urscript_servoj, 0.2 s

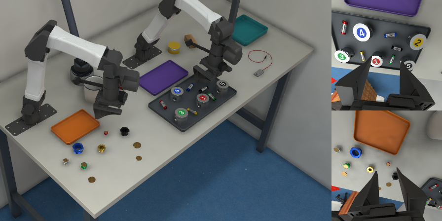R joints 33 9 97 75 90 0, 285 -155 113, 0 -1 -100, -53 85 0, 50. L joints 0 27 73 82 88 -3, 399 297 118, -3 -3 -100, 6 100 -3, 75. Camera 1273 -1006 1395, -45 56 -69, 72 69 9
servoj([0.5728, 0.1573, 1.6867, 1.3042, 1.5742, 0.0087]) # right
rq_move(86) # right
servoj([0.0019, 0.4638, 1.2684, 1.4370, 1.5409, -0.0565]) # left
rq_move(0) # left

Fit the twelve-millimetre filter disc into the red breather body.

servoj([0.5728, 0.1420, 1.6763, 1.3307, 1.5742, 0.0090]) # right
